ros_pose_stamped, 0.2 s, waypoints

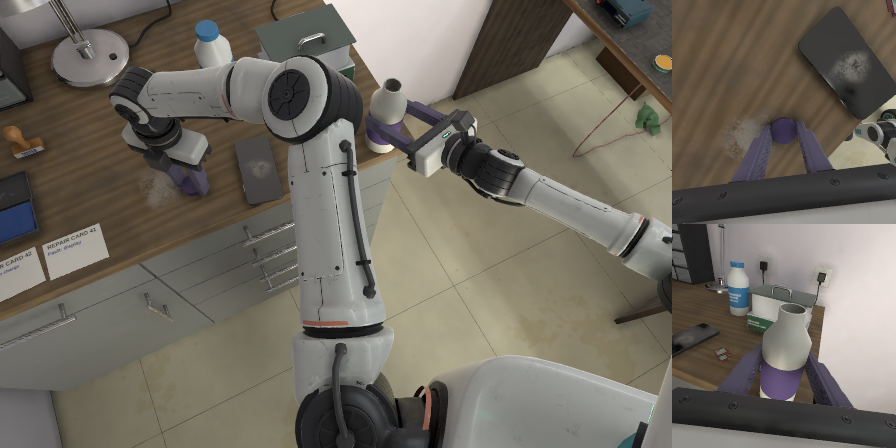R 583 326 89, 47 81 -35, 86 -50 0, 65. L 346 644 15, 0 0 -100, 0 -100 0, 40. Camera 50 269 765, 38 10 -92, 32 -95 3
right_pose: {position: {x: 0.5827, y: 0.3257, z: 0.0890}, orientation: {x: -0.711, y: -0.409, z: -0.496, w: 0.285}}
right_gripper: {position: 0.0652}
left_pose: {position: {x: 0.3459, y: 0.6438, z: 0.0150}, orientation: {x: 1.000, y: 0.000, z: 0.001, w: 0.001}}
left_gripper: {position: 0.0400}

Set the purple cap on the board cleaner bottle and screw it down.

right_pose: {position: {x: 0.5829, y: 0.3259, z: 0.0888}, orientation: {x: -0.711, y: -0.409, z: -0.496, w: 0.285}}
right_gripper: {position: 0.0570}
left_pose: {position: {x: 0.3459, y: 0.6438, z: 0.0150}, orientation: {x: 1.000, y: 0.000, z: 0.000, w: 0.001}}
left_gripper: {position: 0.0000}
